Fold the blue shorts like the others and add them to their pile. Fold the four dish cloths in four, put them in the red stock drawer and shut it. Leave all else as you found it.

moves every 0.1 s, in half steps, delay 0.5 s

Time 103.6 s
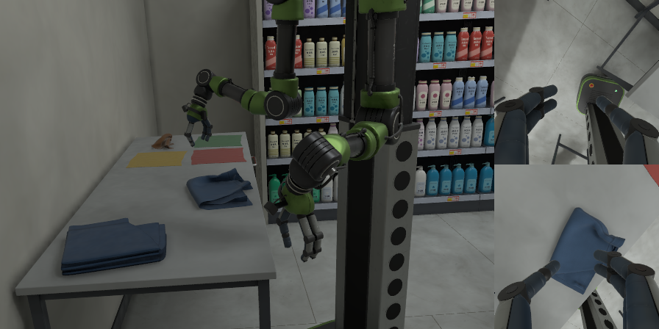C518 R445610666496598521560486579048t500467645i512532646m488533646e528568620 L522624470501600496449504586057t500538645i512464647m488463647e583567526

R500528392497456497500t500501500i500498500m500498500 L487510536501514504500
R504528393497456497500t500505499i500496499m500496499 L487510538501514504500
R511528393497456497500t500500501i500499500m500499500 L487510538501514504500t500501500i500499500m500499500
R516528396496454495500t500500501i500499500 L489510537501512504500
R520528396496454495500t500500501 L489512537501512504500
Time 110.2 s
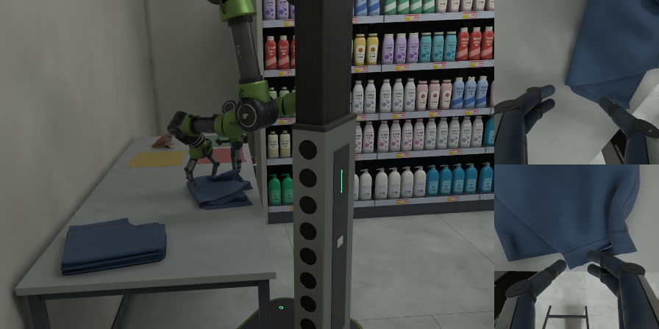C518 R484643685500600500485500599030t500476645i512523647m488523647e560567671 L452638639499599510587496550064t500541645i512460647m488460647e504565572

R496506501
R492514503
R485526507
R480536509500498500500
R474542511
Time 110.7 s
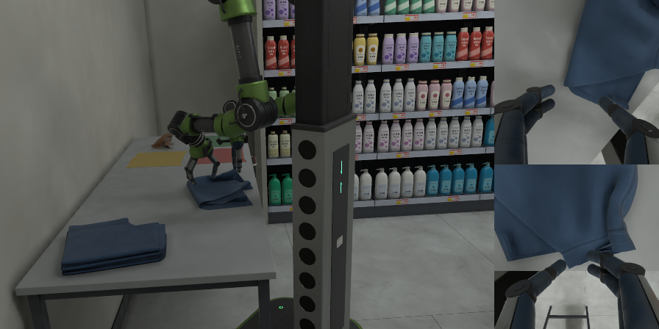C518 R484643685500600500485500599030t500476645i512523647m488523647e560567671 L452638639498599510587496550064t500541645i512460647m488460647e504565572

R472544511
R470544512500498500500
R474544511
R478538510
R484530508
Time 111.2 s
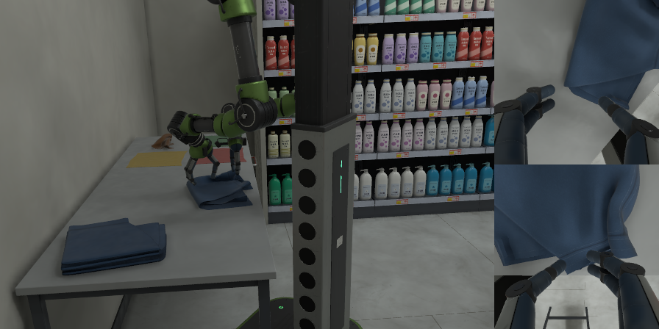C518 R482647686500600500485500599030t500476645i512523647m488523647e555568673 L452638639498599510587496550064t500541645i512460647m488460647e504565572

hold
hold
R500502500
hold
hold
